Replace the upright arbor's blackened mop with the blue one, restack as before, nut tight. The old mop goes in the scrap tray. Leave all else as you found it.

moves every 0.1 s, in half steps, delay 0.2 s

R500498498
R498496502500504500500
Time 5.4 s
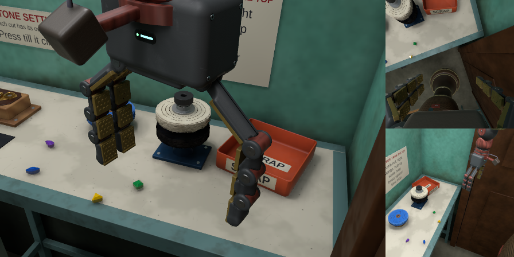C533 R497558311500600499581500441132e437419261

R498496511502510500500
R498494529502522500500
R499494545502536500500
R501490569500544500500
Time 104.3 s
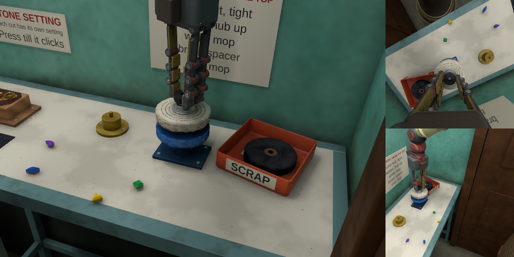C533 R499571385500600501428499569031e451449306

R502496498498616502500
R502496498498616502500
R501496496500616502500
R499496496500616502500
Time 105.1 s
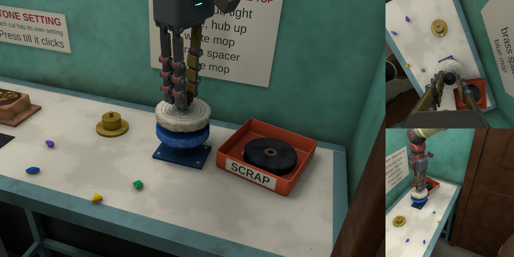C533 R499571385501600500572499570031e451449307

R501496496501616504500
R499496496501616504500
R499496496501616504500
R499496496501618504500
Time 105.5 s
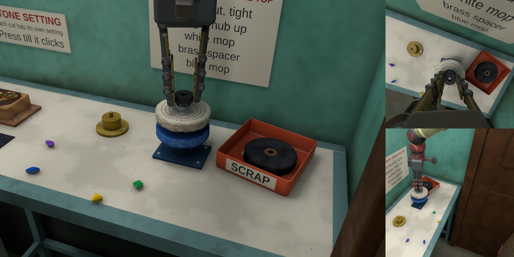C533 R499571385501600500600499496031e451449307

R499496496503618504500
R501496496503616504500
R501496496503616504500
R501496496503616504500
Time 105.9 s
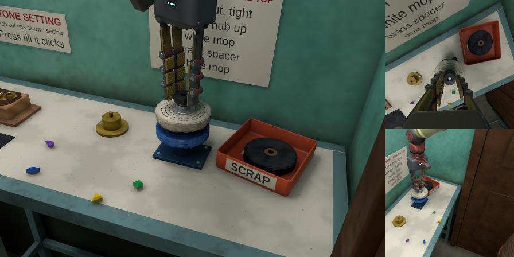C533 R499571385501600499565498424031e451449307

R499496496505616503500
R499496496505616503500
R499496496504618501500
R499496496504618501500
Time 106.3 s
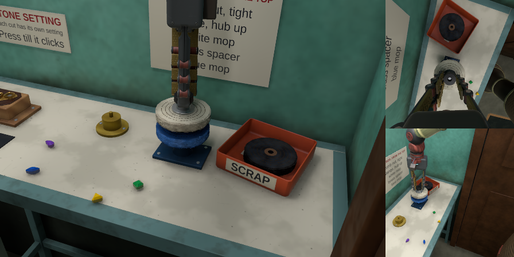C533 R499572385500600499490499401031e451450307

R499496496502616500500
R499496496502616500500
R499496496502616500500
R499496496502616500500
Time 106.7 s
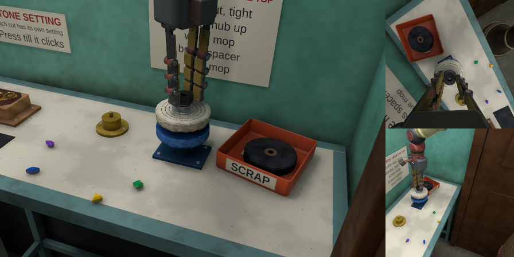C533 R499572385500600499421499439031e451450307

R499496496502612500512
R500496498502590500500
R500496498500562500500
R500496498500532500500
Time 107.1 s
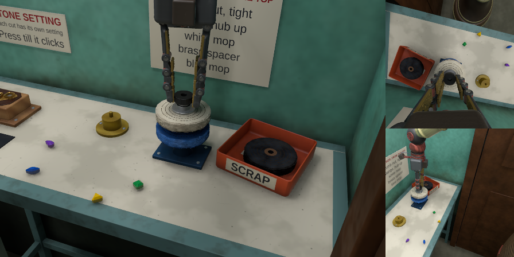C533 R499572385500600500401500514031e451450307

R502498498
R502498498502502500500
hold
hold
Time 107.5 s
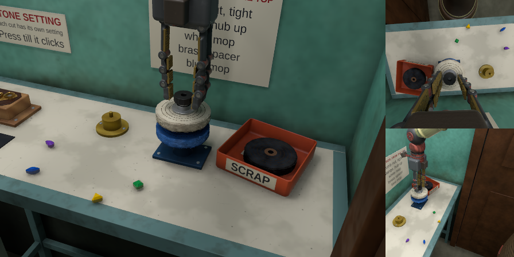C533 R499572385500600499406500534044e451450307

hold
hold
R499496496500454500500
R499496496500408500500
R501496496500384500500
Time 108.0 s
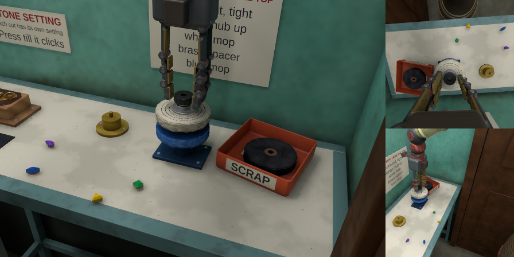C533 R499572385500600500406500534044e451450307

R502498498502384498500
R502496498502384498500
R499496496500384498500
R499496496500384500500
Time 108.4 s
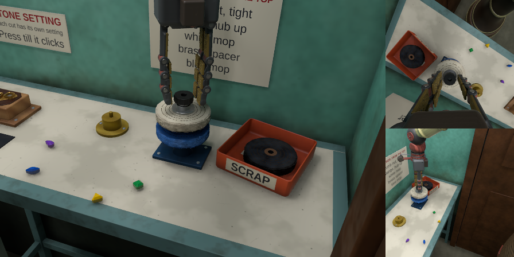C533 R500572385500600500406500465044e451450307

R499498496500384500500
R502496498500384500500
R499496496500384498500
R500496498502384498500
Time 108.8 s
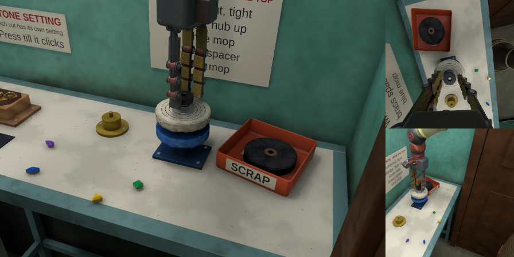C533 R499572385500600500462500408044e451450307

R499496496502384500500
R501496496500384500500
R501498496500384498500
R500498498500384498500
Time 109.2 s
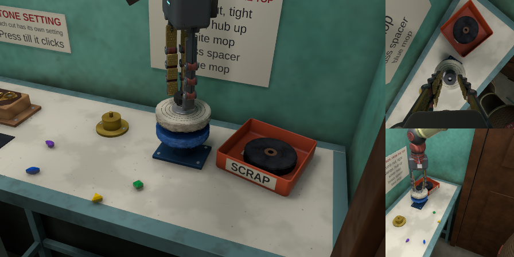C533 R499572385500600500541500409044e451450306

R500496498500384498500
R500496498500384500500
R499496496502384500500
R501496496502384500500
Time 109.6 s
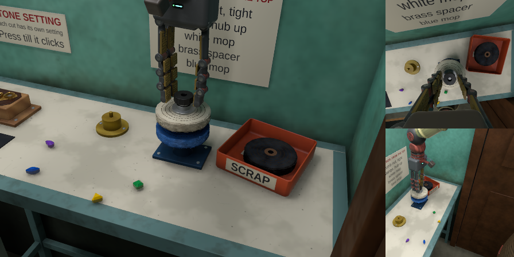C533 R499572385500600500594500467044e451450307

R501496496502384498500
R502496498500384498500
R500498498500382498500
R500496498500382498500
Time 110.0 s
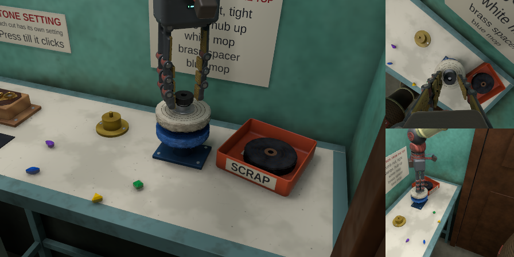C533 R500572385500600500589500546044e451450306

R499498496502384500500
R499496496502384500500
R499496496500384500500
R500496498500384498500
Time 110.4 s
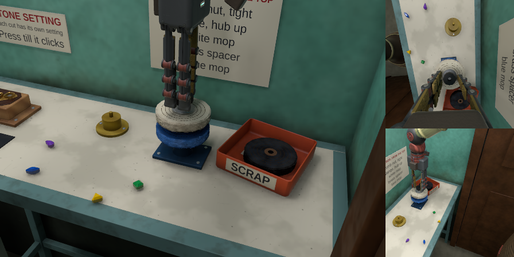C533 R499572385500600500526500596044e451450307

R500496498502388498479
R499496496502410500500
R501496496500438500500
R501496496500470500500
